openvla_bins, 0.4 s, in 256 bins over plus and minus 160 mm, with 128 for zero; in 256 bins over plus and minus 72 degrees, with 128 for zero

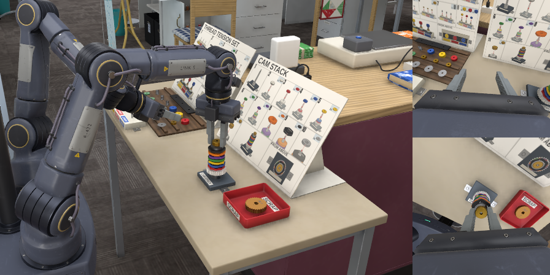R 29 8 1298, -1 89 46, 88 23 -42, 26. L -112 -73 1451, 67 21 72, 63 36 -69, 66. Base. Camera 723, 1 -89 -45

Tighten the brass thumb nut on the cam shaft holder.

128 128 128 128 127 128 94 128 128 128 128 128 128 153 128 128 128
